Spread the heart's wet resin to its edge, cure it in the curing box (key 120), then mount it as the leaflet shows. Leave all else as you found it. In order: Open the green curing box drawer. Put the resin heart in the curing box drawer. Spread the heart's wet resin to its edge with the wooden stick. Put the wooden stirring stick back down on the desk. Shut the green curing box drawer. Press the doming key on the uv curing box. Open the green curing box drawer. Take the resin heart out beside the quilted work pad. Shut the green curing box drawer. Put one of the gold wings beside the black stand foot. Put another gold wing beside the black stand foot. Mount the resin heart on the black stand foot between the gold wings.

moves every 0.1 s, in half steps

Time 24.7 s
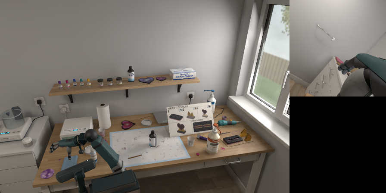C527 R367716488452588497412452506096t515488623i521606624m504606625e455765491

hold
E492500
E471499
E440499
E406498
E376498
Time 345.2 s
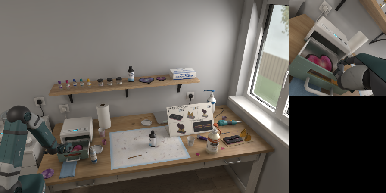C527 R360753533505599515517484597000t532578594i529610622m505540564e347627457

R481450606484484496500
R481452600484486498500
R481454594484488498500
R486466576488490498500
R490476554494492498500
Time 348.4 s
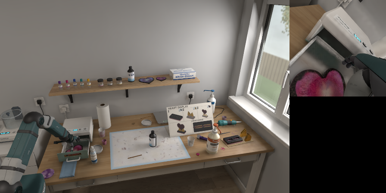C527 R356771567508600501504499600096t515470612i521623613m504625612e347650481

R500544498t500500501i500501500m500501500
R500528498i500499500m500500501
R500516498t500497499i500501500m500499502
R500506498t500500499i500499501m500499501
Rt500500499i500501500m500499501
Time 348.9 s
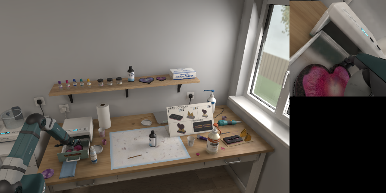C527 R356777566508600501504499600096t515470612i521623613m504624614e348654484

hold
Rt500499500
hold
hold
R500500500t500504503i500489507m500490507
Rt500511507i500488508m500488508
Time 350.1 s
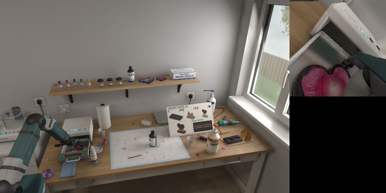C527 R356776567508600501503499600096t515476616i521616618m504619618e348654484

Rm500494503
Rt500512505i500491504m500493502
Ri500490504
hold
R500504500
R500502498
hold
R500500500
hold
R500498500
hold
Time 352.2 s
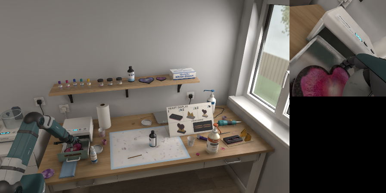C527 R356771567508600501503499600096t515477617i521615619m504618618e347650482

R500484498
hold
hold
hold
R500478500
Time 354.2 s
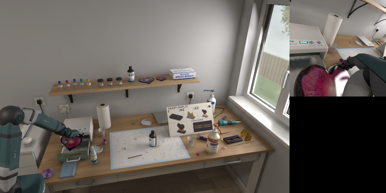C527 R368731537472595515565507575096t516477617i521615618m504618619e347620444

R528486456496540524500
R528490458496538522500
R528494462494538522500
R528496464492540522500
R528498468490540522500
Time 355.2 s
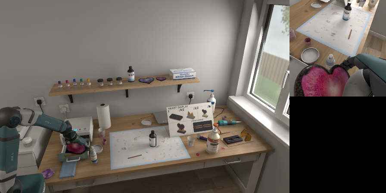C527 R380729521453583530588546513096t515477617i521615618m504618619e349618436

R528502474488540518500
R526502474488540518500
R524504474488540516500
R524504474488540516500
R524504474486540516500
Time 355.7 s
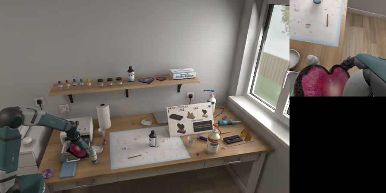C527 R386730515453579539578558476096t515477617i521615618m504618619e352618437

R524504474486542516500
R524502474486542514500t498508503i500488504
R524502474486542512500
R524504476484540512500
R524508480484540512500
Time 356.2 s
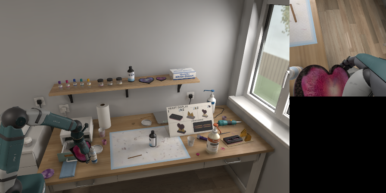C527 R392731509459580545555560443096t515477617i522615618m505618619e355620439

R524510482482542512500
R522510484482542510500
R524512486482540508500
R524516488482540508500
R524518492480540508500t500508503i498488504
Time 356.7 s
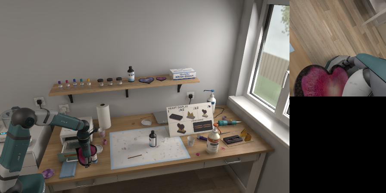C527 R399735505470584545525553419096t515477617i522615618m505618619e361623444

R524520494478540506500
R526522498478540506500
R526522498476540504500
R526524500476538504500
R526526502476538504500
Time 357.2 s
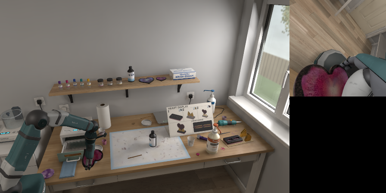C527 R406741504480591536491534407096t516477617i521615618m504617619e370631453

R526526502474538502500
R528526502474538500500
R528526502472536500500
R528526502472536500500
R526526502472534498500
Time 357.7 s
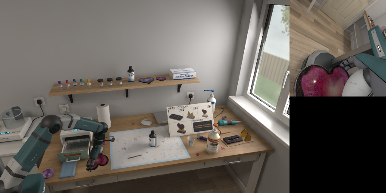C527 R414748504489598517460511409096t516477617i521615618m504617619e379645463

R526524502474530498500
R520520502478524498500
R514514502484516498500
R506508500492508498500
hold
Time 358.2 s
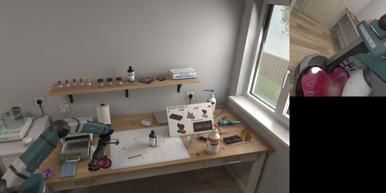C527 R418752504492600504446499416096t516477617i521615618m504617619e385656469

R500498498500500500500
hold
R500498500
B501500500
B509500500
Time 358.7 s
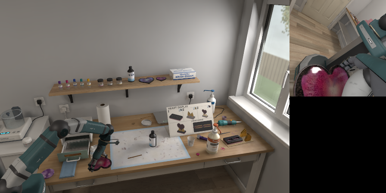C527 R418752504492600504446499416096t516477617i521615618m504617619e385656469

B525500500
Rt497509503i499487505m501491503 B541500500
B550500499
B550500499
B542500499
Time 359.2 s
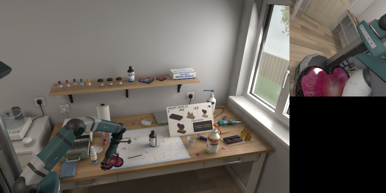C527 R440752507491600504446499416096t515477617i521615619m504617620e404656471

B528500500
hold
hold
hold
hold
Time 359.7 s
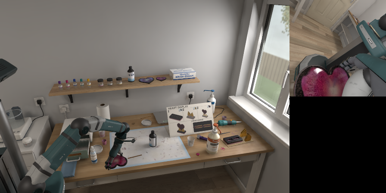C527 R444752508492600504446499416096t515477617i521615619m504618620e411656472

Rt500508503
hold
hold
hold
R498514510500498500500
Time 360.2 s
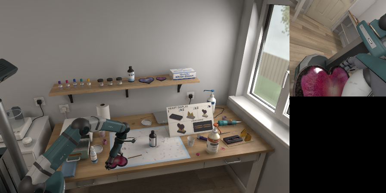C527 R444752508492600504446499416096t516477617i521615619m504617620e411656472

R496532522500496500500
R496556536500494500500
R494572544500492500500
R494580542
R496578534502494498500
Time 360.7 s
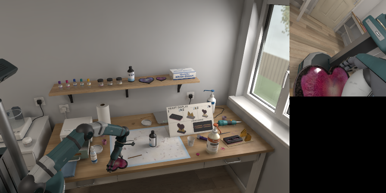C527 R443771518491600503451498413096t516477617i521615619m504617620e412674481

R498568520
R500556506
R500542500
R500528498500500500500
R500512500
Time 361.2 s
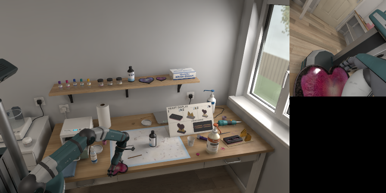C527 R442780519491600503451499413096t516477617i521615619m504617620e413681483

Rt499515506i500490504m500493502
hold
R500502500
Rt500517506
Rt499511504i499495501m500496500
Rt499502501i499503497m500503497
Rt503495497i500508494m500506495
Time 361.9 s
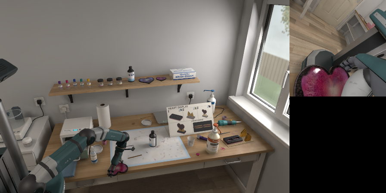C527 R443780519492600504451499413096t515476617i521616618m504619618e413681483

Rt500494496i500508494m500506495
Rt500494495i500507495m500505496
Ri500503498m500502498
hold
Ri500499501
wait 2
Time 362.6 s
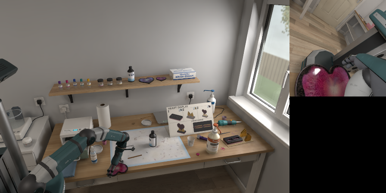C527 R442781519491600503451499413096t515469612i521624612m504625613e413681483

hold
R500478498
R500454498
R494430496506494500500
R486420494514486502500
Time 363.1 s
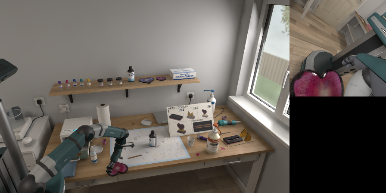C527 R442771519491599506453501412096t515469612i521623613m504625613e412674482

R474420490524474504500
R466430484532464504500
R462436480536458504500
R462438480536456502500
R462440484534454500500
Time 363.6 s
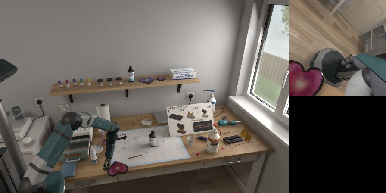C527 R433753515483594531485528405096t515469612i521623613m504625613e402645470

R462442486532454500500
R462448488530452498500
R462452490528452496500
R462458494526452496500
R462464498524452494500
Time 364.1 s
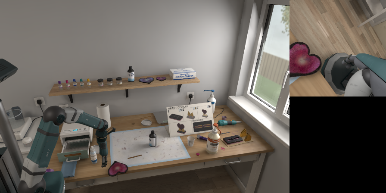C527 R422740514469585543525551418096t515469612i521623613m504625613e390628455

R464472500524450492500
R464476502522448492500
R464480506520448490500
R462484510520450490500
R462488512518450488500
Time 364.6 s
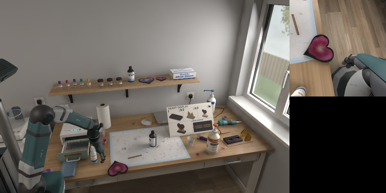C527 R412735515456579542561561449096t515469612i521623613m504625613e381621446

R462488512518448488500
R462488512516448486500
R460488512516448486500
R460490512516448484500
R460490512516450482500
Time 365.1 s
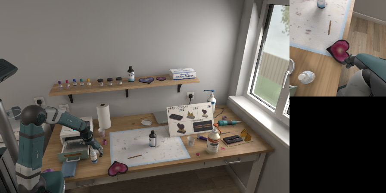C527 R402732518449580531583555492096t515469612i521623613m504625613e376618440

R458488512516450482500
R458488514514450482500
R458488514514450480500
R456490512514450478500
R456492508514450478500
